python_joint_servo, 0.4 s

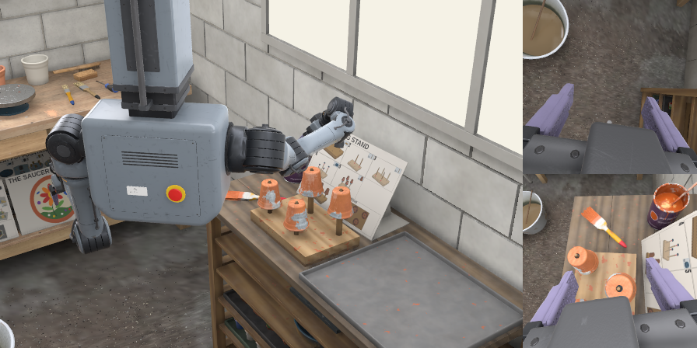R joints 57 1 48 46 -43 -88 -43, 734 -298 1177, 38 52 -76, 80 -59 0, 94. L joints 7 -1 32 100 3 -76 3, 498 492 1037, 44 21 -87, 60 -79 12, 94. Torso joints 725. Base. Camera -1540 -489 2300, 87 14 -48, 15 -99 -1
right.servo_j([0.996, 0.009, 0.846, 0.797, -0.750, -1.535, -0.759])
right.gripper.move(0.094)
left.servo_j([0.119, -0.020, 0.552, 1.749, 0.061, -1.333, 0.055])
left.gripper.move(0.094)
torso.move(0.725)
base.move(0.000, 0.000, 0.000)

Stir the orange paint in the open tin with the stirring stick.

left.servo_j([0.119, -0.020, 0.553, 1.750, 0.060, -1.333, 0.054])
base.move(0.003, 0.031, -0.071)
